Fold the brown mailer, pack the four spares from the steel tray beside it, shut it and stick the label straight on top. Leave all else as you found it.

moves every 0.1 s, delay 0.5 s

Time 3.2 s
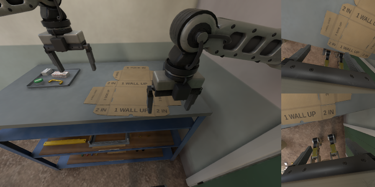C543 R523567301500600500599500510110e594524300 L440553338500600500599500510110e400509278

hold
B500500502
B500500507
B500500515
B500500523
B500500530
L499500500 B500500537
R499500500 B500500543
L499500499 B500500550
B500500556
B500500562
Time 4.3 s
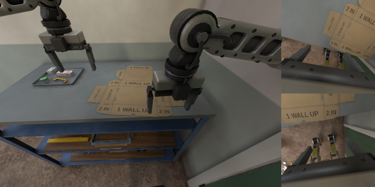C543 R523567301500600500599500510110e594524300 L440553338500600500599500510110e400509278

B500500566
B500500571
L499500500 B500500575
B500500578
B500500580
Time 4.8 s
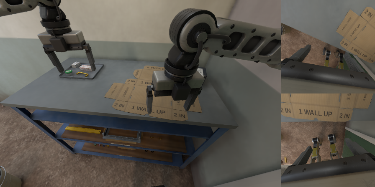C543 R522567301500600500599500510110e594524300 L439553338500600500599500510110e400509278

B500500582
B500500584
B500500585
B500500585
B500500584
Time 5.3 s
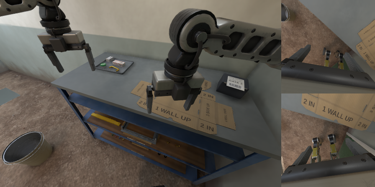C543 R522567301500600500599500510110e594524300 L439553338500600500599500510110e400509278

B500500583
B500500580
B500500578
R500500500 B500500574
B500500570
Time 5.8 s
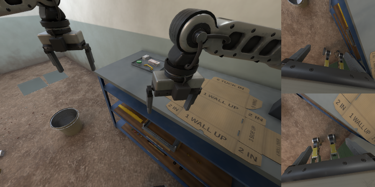C543 R522567301500600500599500510110e594524300 L439553338500600500599500510110e400509278

B500500566
B500500561
B500500556
L501500500 B500500549
B500500543
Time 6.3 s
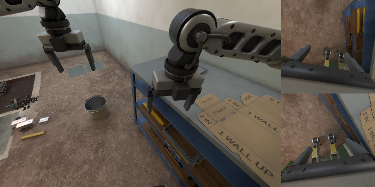C543 R522567301500600500599500510110e594524300 L439553338500600500599500510110e400509278

B500500536
B500500529
R501500500 L501500500 B500500522
B500500515
L501500501 B500500507
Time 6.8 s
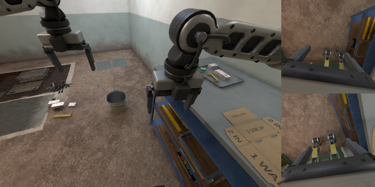C543 R522567301500600500599500510110e594524300 L439553338500600500599500510110e400509278

B505500502
B515500500
B529500499
B542500499
B552500500
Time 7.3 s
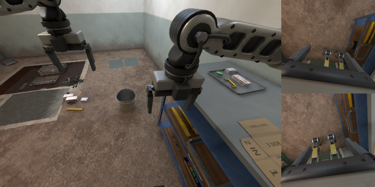C543 R523567301500600500599500510110e594524300 L440553338500600500599500510110e400509278

B559500501
B562500500
B561500500
B557500500
B550500500
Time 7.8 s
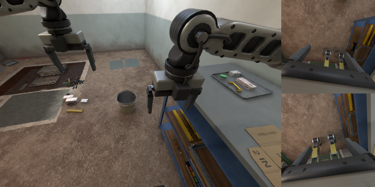C543 R523567301500600501599500510110e594524300 L440553338500600500599500510110e400509279

B541500500
B528500500
B514500500
B503500498
B500500493
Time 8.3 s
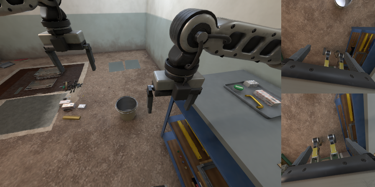C543 R523567301500600500599500510110e594524300 L440553338500600500599500510110e400509278

B501500485
B503500478
R501500500 L501500501 B504500471
B505500464
L501500500 B506500457
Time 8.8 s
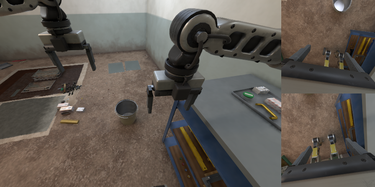C543 R523567301500600500599500510110e594524300 L440553338500600500599500510110e400509278

B506500450
B507499445
R501500500 L501500500 B507499439
B508500434
B509500430
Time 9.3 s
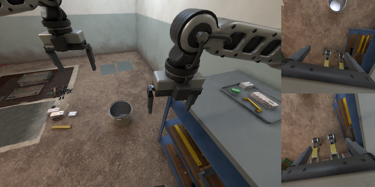C543 R523567301500600500599500510110e594524300 L440553338500600500599500510110e401509279

B509499427
B509499423
B509499420
B510499417
B510499416
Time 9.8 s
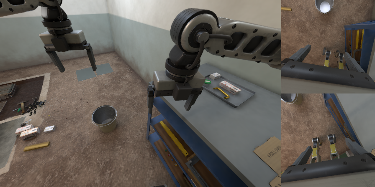C543 R523567301500600500599500510110e594524300 L440553338500600500599500510110e401509279

B511500415
B510500415
L500500500 B510499416
B510499417
B510499418
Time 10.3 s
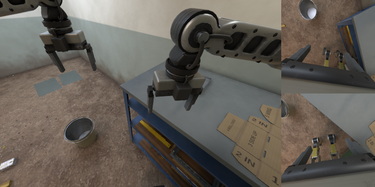C543 R523567301500600500599500510110e594524300 L440553338500600500599500510110e401509279

B510499421
B509499424
B509500428
B508500432
B508500436
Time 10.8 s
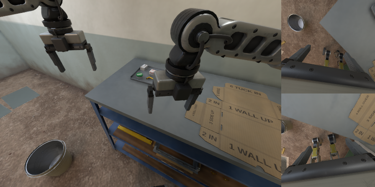C543 R523567301500600500599500510110e594524300 L440553338500600500599500510110e401509279

B507499441
B506499447
B505500453
L499500499 B505500460
R499500500 B504500467
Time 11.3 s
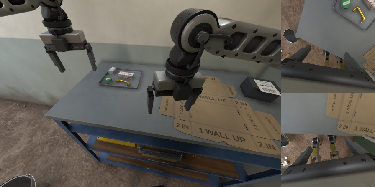C543 R523567301500600500599500510110e594524300 L440553338500600500599500510110e401509279

L499500500 B503500474
B503500480
B502500488
R499500500 L499500500 B501500495
hold
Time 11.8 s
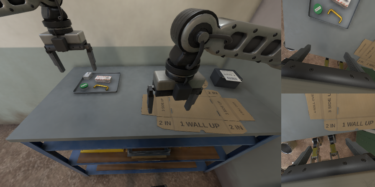C543 R523567301500600500599500510110e594524300 L440553338500600500599500510110e401509279

hold
hold
hold
R484496500487516512460 L524507496497485482460
R468491503474532524460 L547512493494470465460
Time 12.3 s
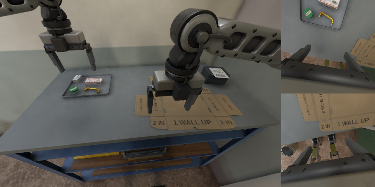C543 R523567301500600500599500510110e594524300 L440553338500600500599500511110e400509278

R463484511469539528460 L553508493489463460460
R464476519470539528460 L550497495485462461460
R468468530471540528460 L543485498481461462460e483519488
R473463540471540528464 L536478503477462463460e484515486
R480459549470540528500 L528472508474463463462
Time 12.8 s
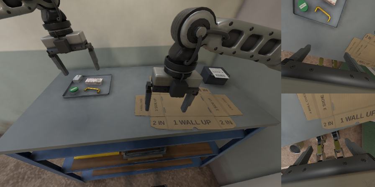C543 R518566301488599489599512494090e595526300 L446555337517598499595484525096e399510278

R487456557469540528500e509511492 L521468513472465464500
R496453562469539528500e510509491 L513466519469466465500
R504452565469537529500e507509493 L506465523468468466500
R511454565467535530500e506507494 L499465528467470465500
R517457564466534531500 L494467531466472465500
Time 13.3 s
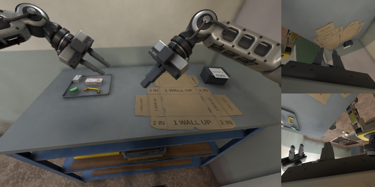C543 R501550316427562473553528420000e601537296 L470550336576565506530456585015e390522273

R521462560464532531500 L487471534465473465500
R525468556463529532500 L483473535465474464500
R529478552462528532500 L477479535465475463500
R533490549461527532500 L473486535465476463500
R538503545461527531500 L469493533465477463500
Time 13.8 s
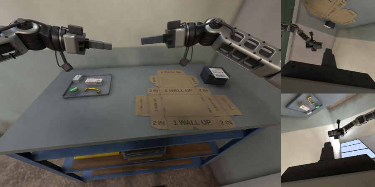C543 R502526349401509514484478404000e605541292 L473531348592520535462517591000e385527268

R544517541460527530500 L467500530465477462500
R554531532459528529500 L468508526466477461500
R556539522461527526500 L472513522468479464500
R538528511475518515500 L483511513480487478500
R513511503491506505500 L494503504493495492500
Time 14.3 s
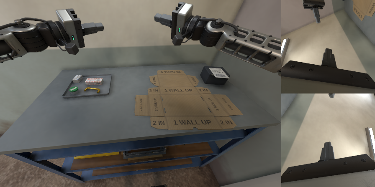C543 R517514378426487566479412458000e607534291 L462520367571497570469588535000e385527267

hold
hold
R499500499500500499500
L500500500
R516513499491507505500 L498507503492496492500
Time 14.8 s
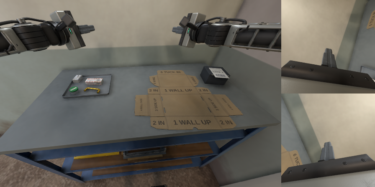C543 R540528391461511591515403518000e608515286 L449524377544505589520597485000e386521267

R547537497475520515500e509494488 L496520507478488476500
R571556487465529522500e516500481 L502532507467482466500
R579565472461533524500e522508475 L514542502462480464500
R578565456461534522500e524518473 L528548492460479466500
R573561441461534520500e524519469 L543554481458479468500
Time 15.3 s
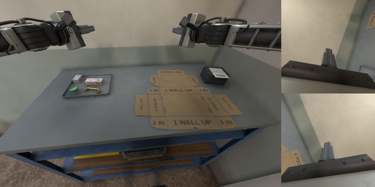C543 R540528391461512591515403519000e608515286 L449524378544505590522596483000e386521267

R567556428462534518500e523518464 L556557467457479473500
R560548418463534517500e521519461 L565557452455480479500
R552540408464533515500e518522459 L567553438456481486500
R543531400463532514500 L565548428458482493500
R532527407467528511500 L559541418460483501500
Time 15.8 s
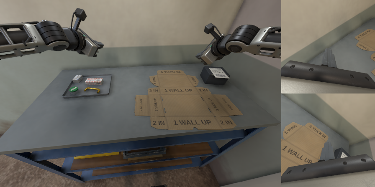C543 R578559377497562578567443548000e618517275 L456545377526543586579542455000e392518274

R521529426474521508500 L552533410462484508500e555500521
R512526453483513504500 L540530416468487511500e550500515
R506516479492506501500 L526532433477491511500
R502507495498502500500 L513529458486495508500
L504518482
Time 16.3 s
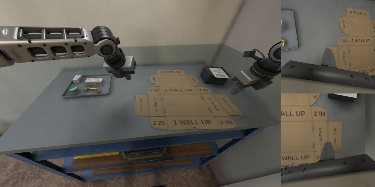C543 R606580330504598520598493517000e629529254 L490573347520589541597488480000e413518290

L501507497498500500500
hold
L500501501500500500500
hold
hold
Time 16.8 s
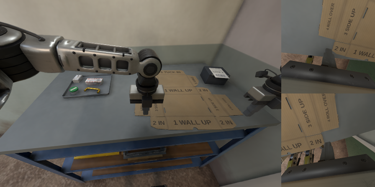C543 R611590313500600500600500501000e630537244 L506589312500600501600500501000e436521298

R498514501 L502513501
R496528502 L504527501
R496534502 L505534501
R496530502 L506531501
R494518501 L507520500
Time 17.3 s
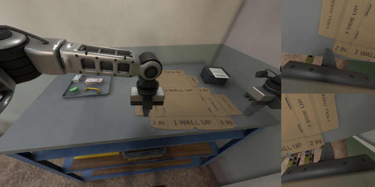C543 R611590314500600500600500501000e630537244 L506590312500600500600500501000e436522298

R493506500 L507506500500499500500
R494499500 L506498500
R497496500 L503495500
R497489500 L503488500
R495484500 L502484500e498488499
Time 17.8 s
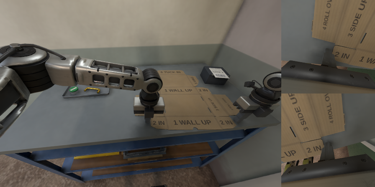C543 R609603314500600500600500501000e630536246 L508603313500600500600500501000e440530299

R487489500500499501500 L494488498
R479496500500498501500 L483495495500499499500
R467498500500498501500 L471499493500498499500
R458498499500497500500 L462499491500497499500
R454499499500497500500 L458499490500497499500
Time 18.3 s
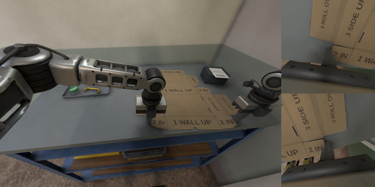C543 R607601314501600500600499501000e630536246 L510601313499600500600501502000e442530299

R454499499500497501500 L458499489500497499500e458494487
R454499499500497501500 L458500489500498500500e461493485
R456499499500497501500e489491530 L459499490500498500500
R463500499500497501500 L466499492499498500500
R472499499 L477498494499498499500
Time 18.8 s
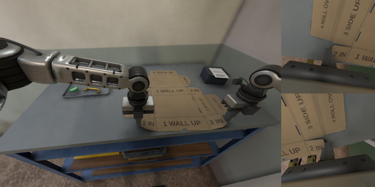C543 R593599314501600500600499505000e629533251 L496599309500600500600500505000e430527297

R481490500 L492490496
R486482499 L504482499
R486479499 L512479501500500500500
R487484499 L514483501
R497499500 L503498500
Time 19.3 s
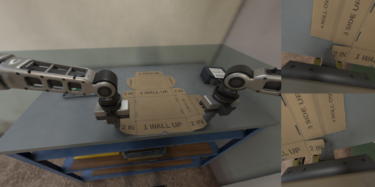C543 R572599313501600500600499510000e625528266 L476599304499600500600501510000e410524289

R510514501 L491514499
R515527502 L485527499
R514530502 L487529499
R505518500 L496518499
R497501499 L504502500
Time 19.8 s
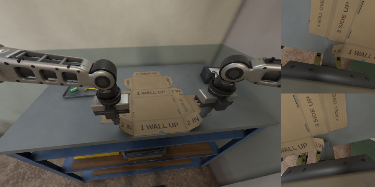C543 R565591313501600500600499510000e622525270 L478591304499600500599501510000e409521289

R491486500 L509486501
R489477500e497490504 L511476501e506485502
R485475499500499502500e497489504 L515474501501500497500e509486502
R481478498499500504500 L519478502501500496500e506488502
R478484498499500506500 L523484502500500494500
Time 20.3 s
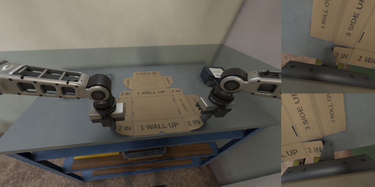C543 R570602313500600500600500510000e623529268 L473602304500600500599500510000e405527287

R475490498499500507500 L526490503500500493500
R471497497499500507500 L529497503501500493500
R469503497500500507500 L530503503501500493500
R470510497500500509500 L530510503501500492500
R472518497499500509500 L529518503501500491500
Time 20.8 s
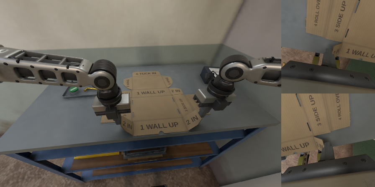C543 R562591313497600500599503510000e622524270 L480591304504600501599496510000e409521288

R476527498499500509500e494506511 L524527502501500491500
R481531499499500507500 L519531502501500493500
R490520499500500504500 L511521501500500496500
R498504500500500501500 L502505500500500499500
R511482501501500495500 L488482500500500504500e495483497
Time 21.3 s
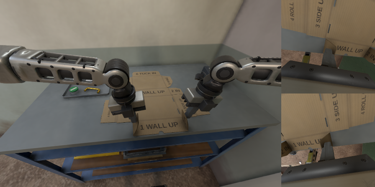C543 R547592311482598498598518510000e618524276 L496592306517598502598483510000e416524293

R525467504501500490500 L475466499499500510500e493470495
R538467507501500486500 L461467500499500514500e489470492
R545477514501500485500 L453478504499500515500
R542489526501500488500 L454489517498500512500
R533496538501500492500 L461495530498500508500
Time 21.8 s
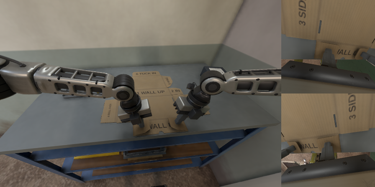C543 R541600311476597497596524510000e616526280 L502600306524597502596475510000e419532294

R522501546500500495500 L470501541499500505500
R513504550e482496524 L477504547
R509505552e479497526 L481505549
R508505552e477499526 L482505549
R508508552e474502527 L483508549
